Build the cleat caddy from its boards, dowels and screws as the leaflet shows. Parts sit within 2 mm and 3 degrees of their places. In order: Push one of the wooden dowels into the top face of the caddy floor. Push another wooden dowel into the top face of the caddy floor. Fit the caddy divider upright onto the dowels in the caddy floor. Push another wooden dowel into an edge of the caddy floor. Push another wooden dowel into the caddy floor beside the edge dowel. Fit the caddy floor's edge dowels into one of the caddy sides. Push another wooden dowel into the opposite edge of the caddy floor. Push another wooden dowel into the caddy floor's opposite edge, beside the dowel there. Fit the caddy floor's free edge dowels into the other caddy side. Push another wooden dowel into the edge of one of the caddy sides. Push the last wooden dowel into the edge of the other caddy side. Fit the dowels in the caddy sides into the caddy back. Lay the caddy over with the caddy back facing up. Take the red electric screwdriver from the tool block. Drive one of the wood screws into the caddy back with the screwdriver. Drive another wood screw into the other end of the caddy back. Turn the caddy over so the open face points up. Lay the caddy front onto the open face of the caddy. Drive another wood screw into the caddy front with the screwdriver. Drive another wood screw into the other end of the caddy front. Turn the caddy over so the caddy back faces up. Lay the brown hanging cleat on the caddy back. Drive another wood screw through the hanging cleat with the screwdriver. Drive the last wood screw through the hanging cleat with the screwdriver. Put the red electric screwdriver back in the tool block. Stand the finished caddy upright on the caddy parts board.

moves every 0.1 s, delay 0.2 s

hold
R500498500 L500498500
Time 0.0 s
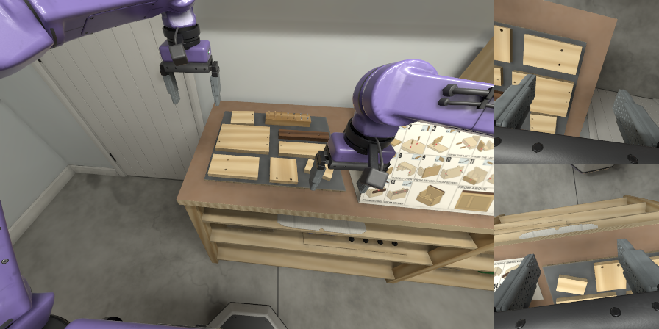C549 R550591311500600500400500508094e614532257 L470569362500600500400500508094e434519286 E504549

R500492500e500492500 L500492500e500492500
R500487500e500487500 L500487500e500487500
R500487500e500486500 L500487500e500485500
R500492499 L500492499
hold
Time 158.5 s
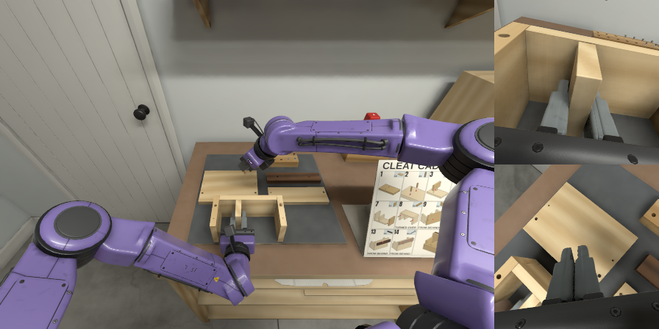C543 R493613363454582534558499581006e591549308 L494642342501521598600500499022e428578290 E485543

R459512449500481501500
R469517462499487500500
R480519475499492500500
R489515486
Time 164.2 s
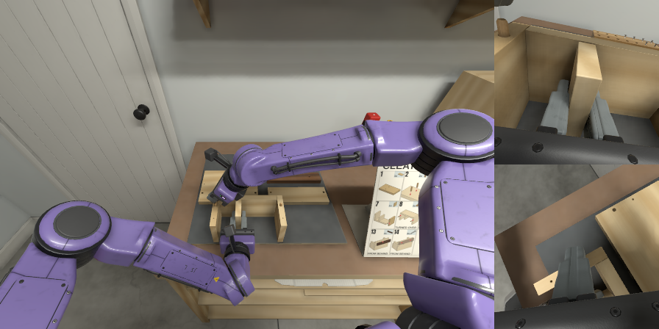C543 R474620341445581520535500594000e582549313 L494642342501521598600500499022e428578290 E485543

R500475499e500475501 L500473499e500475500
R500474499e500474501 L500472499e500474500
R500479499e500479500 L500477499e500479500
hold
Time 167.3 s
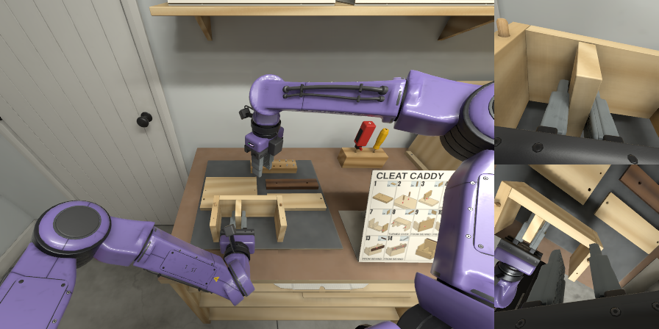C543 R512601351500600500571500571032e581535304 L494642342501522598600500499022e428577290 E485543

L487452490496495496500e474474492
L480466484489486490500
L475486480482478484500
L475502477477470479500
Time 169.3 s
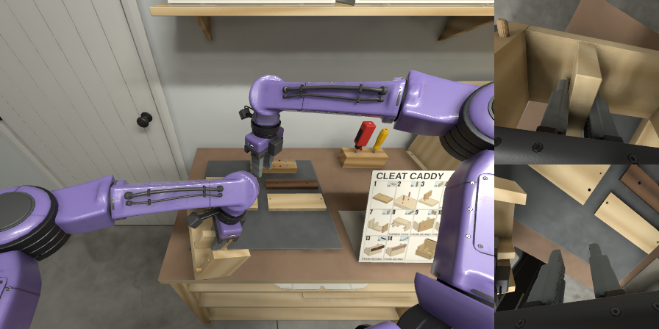C543 R512601351500600500571500571032e581535304 L479634311473594480452505587022e420564287 E485543

L510491488480451494500
L511490490478452495500
L511489492477453496500
L511488494475454497500e485508496
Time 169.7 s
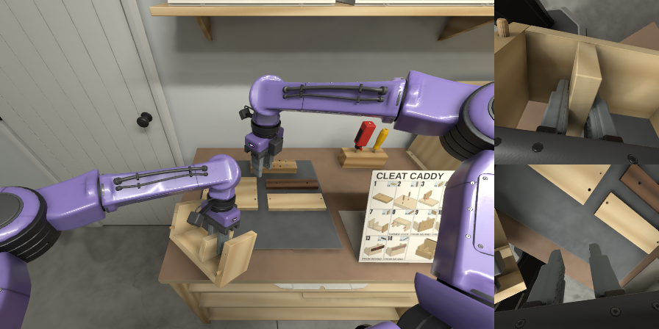C543 R512601351500600500571500571032e581535304 L482632308495589455418522553022e416564286 E485543

L512488496473455498500e483512495
L512488498470456498500
L512488500468457499500
L511487502466459499500
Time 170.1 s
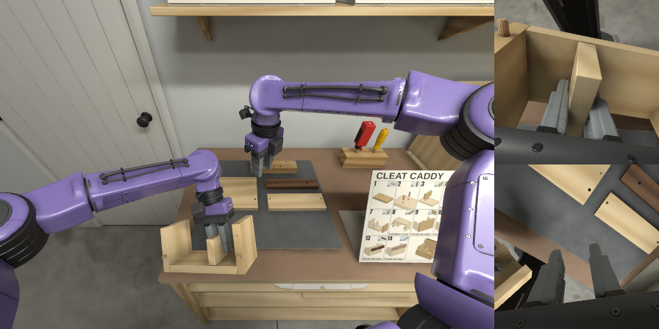C543 R512601351500600500571500571032e581535304 L485628305526574438406533499022e410567284 E485543

L511487503464461499500
L511487505463463499500e482518492
L511488507461465499500e482520491
L510488508459467499500e482523491
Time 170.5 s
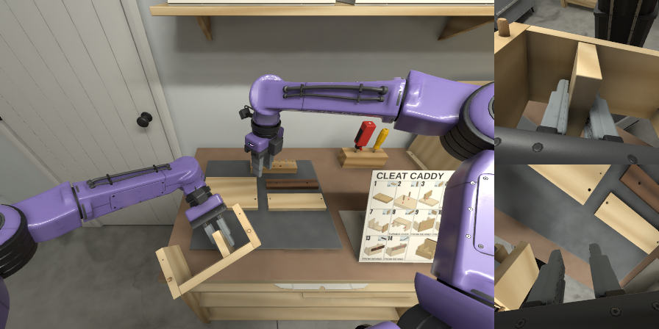C543 R512601351500600500571500571032e581535304 L489625306557549434418523447022e404572282 E485543

L510488509457469499500
L509490510455471498500
L508491511454473497500
L507491512453475496500
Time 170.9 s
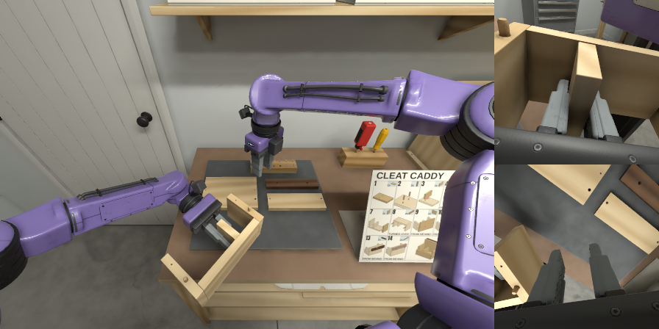C543 R512601351500600500571500571032e581535304 L493621308580521444444492417022e399578279 E485543

L507491513452477495500
L506492514450479494500
L506494514449481493500e487522486
L505495515448483492500e487522485
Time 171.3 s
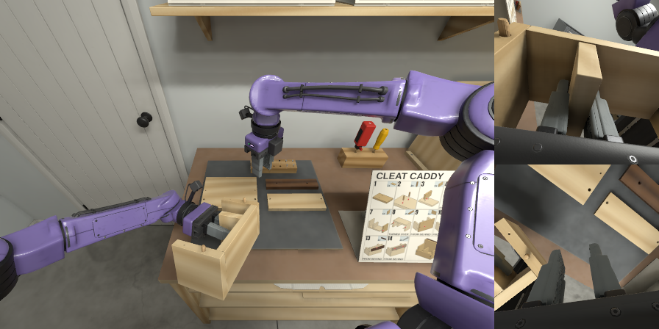C543 R512601351500600500571500571032e581535304 L495619312594493465467449420022e394584275 E485543

L505496515448485490500
L505496515447487489500
L504497515447488487500
L505498514447490486500
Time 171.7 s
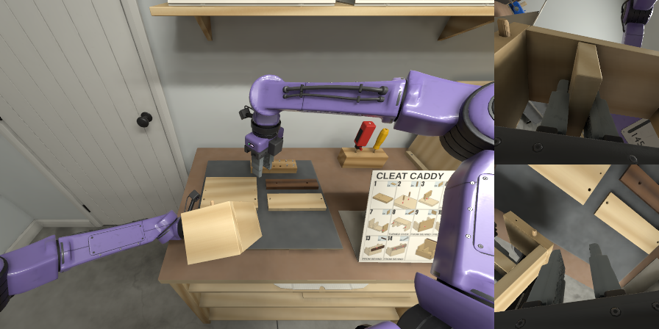C543 R512601351500600500571500571032e581535304 L497617318596473494473414456022e390591270 E485543

L505499514447492484500
L506500514447494482500
L506501514447494480500
L507502513447495478500
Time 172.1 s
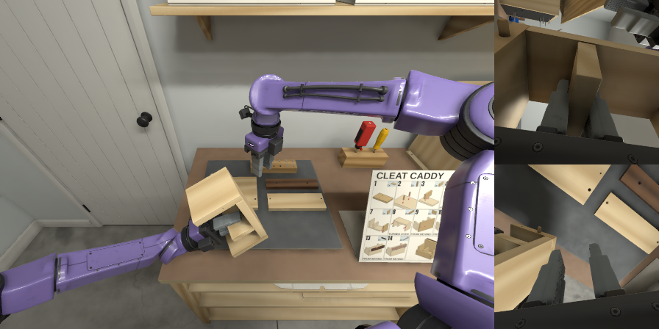C543 R512600351500600500571500571032e581535304 L498617323590465525462408508022e388597266 E485543

L508502513447496477500
L510503513448498476500
L513502514449498475500
L523500518455498474500
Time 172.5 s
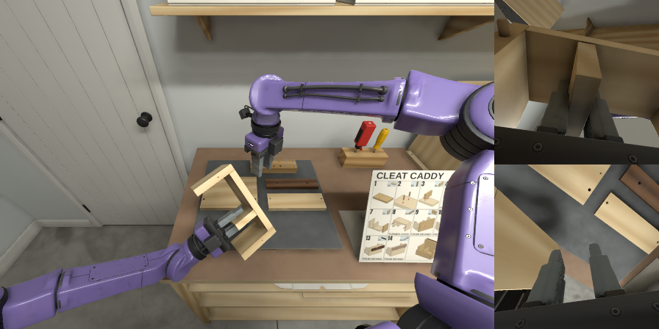C543 R512600351500600500571500571032e581535304 L500618328580468551441439553022e388604263 E485543

L534496522463498475500
L538494523476498481500
L535493521487499489500
L524494513495499495500
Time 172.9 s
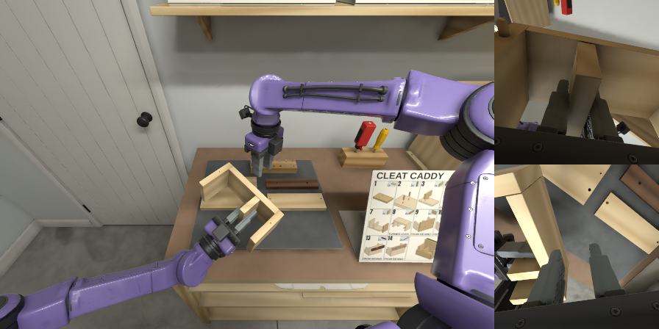C543 R512600351500600500571500571032e582535304 L508619334571478567430490571022e396612265 E485543

hold
R499499499
L501496500
hold
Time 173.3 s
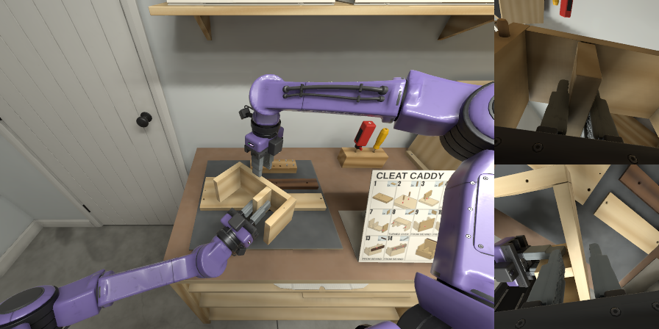C543 R512601350500600500571500571032e581535304 L515618338569479570429501571022e401614268 E485543

hold
hold
hold
R498499499500500499500
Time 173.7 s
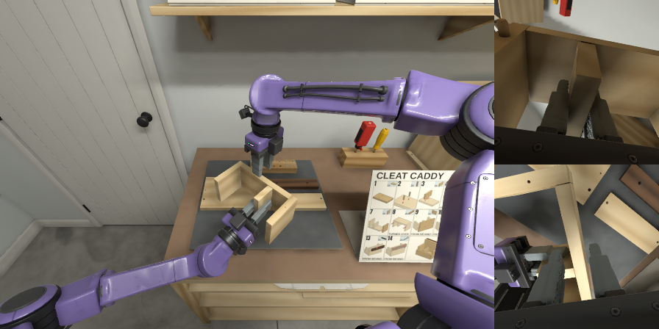C543 R512600351500600500571500571032e581535304 L515618338569479569429501570022e401614268 E485543

R497502499500500498500
R498516499
R499533499
R500546499
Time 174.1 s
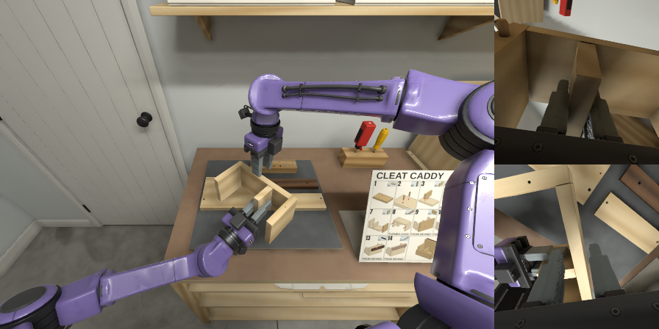C543 R511601351501600500571499571032e580535305 L515618339569479569429501570022e401614268 E485543

R501551499
R501553499500500500500
R501551499
R500540499
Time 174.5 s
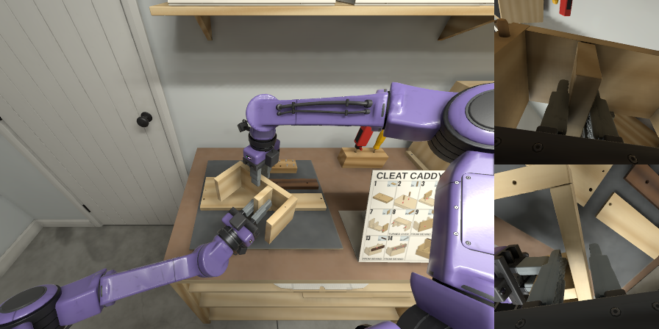C543 R511615350502600500571499571032e579539308 L515618338569479569429501570022e401614268 E485543

R500526499
R500513499
hold
hold
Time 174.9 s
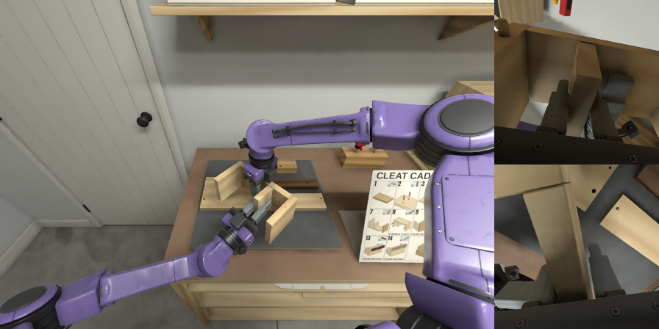C543 R511627350502600500571499571032e578543311 L515618338569479569429501570022e401614268 E485543

hold
hold
R500499500500500500468
hold
hold
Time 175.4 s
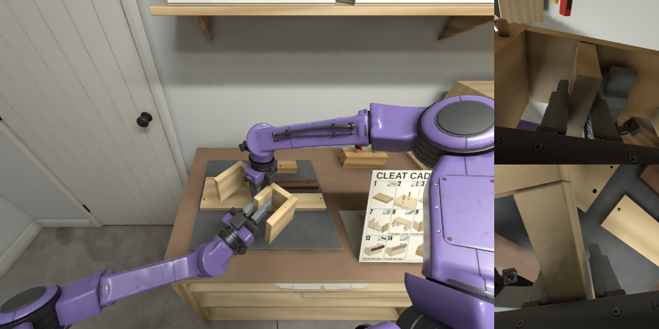C543 R511628350502600500571499571027e579543311 L515618338569479569429501570022e401614268 E485543

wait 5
R500499498
hold
hold
hold
L500500500500500500510
hold
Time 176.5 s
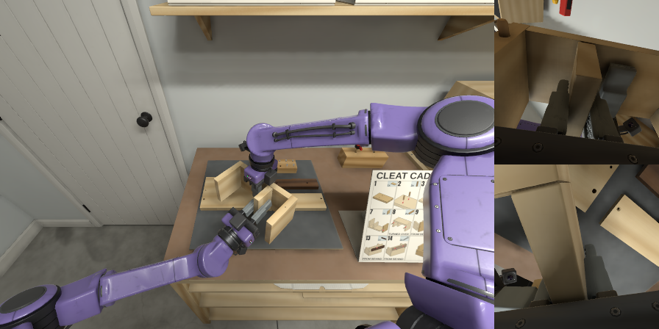C543 R512628350502600500571499571022e579543311 L515618338569479569429501570022e401614268 E485543

hold
hold
L500500499
hold
L499500498
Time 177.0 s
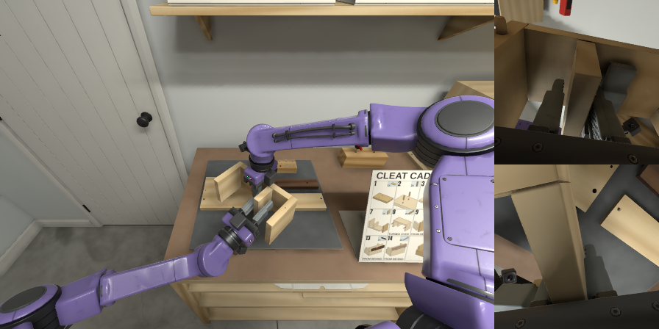C543 R511628350502600500571499571022e579543311 L515618338569479569429501570032e401614268 E485543

L495501494
L489503488e489496493
Re501502501 L481506480e481496486
L474508473
L469510467
L468509466
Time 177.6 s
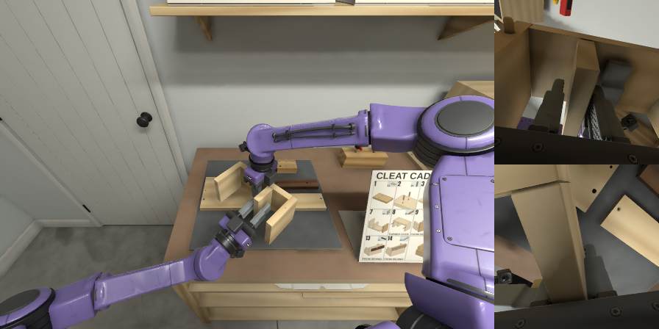C543 R511628350502600500571499571022e579544311 L511619335569479570429501570032e396614264 E485543

L476507474
L486503485
hold
L499500498
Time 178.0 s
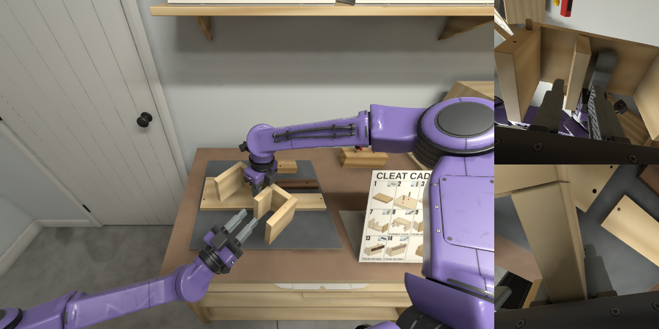C543 R512628350502600500571499571022e579544311 L502622326569479570429501570032e389613257 E485543

hold
hold
hold
hold
